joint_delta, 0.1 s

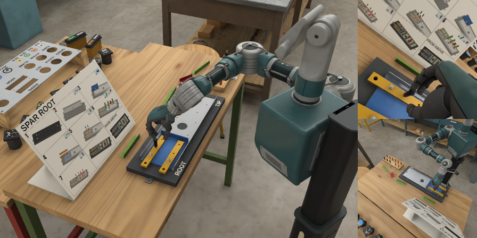R joints 86 -3 -89 102 51 -82 76, 417 252 103, -1 0 -100, 86 51 -1, 25, tips 15 27 124, 23 67 125, 6 67 125, -10 41 63, -22 39 57. Torso joints 691. Base. Camera -437 768 1013, 63 -44 -64, -58 -82 0

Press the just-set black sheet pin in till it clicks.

R491501492501490503504499t500500500i500500500m500500500r500500502l500500502 B500500500
